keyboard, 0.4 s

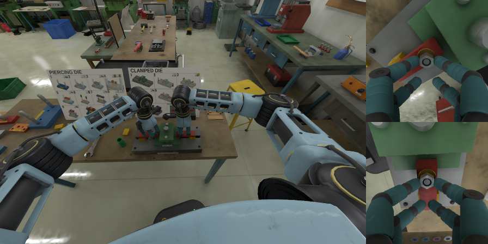R 11 515 344, 7 100 0, 1 0 100, 16, tips 18 -16 131, 19 16 131, -19 9 129, -19 -9 129. L -164 516 325, -5 100 -7, 82 0 -58, 19, tips 19 17 131, 19 -18 131, -19 -16 131, -19 16 131. Base. Camera 623, 0 79 61, 100 0 0

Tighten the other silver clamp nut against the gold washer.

R> a9 f1 s14 e48 thumb 0 -4 1 index 0 4 1 middle 0 -2 0 ring 0 2 0 L> d1 s1 q3 x19 thumb 0 -7 -3 index 0 13 -5 middle 0 12 -5 ring 0 -12 -5
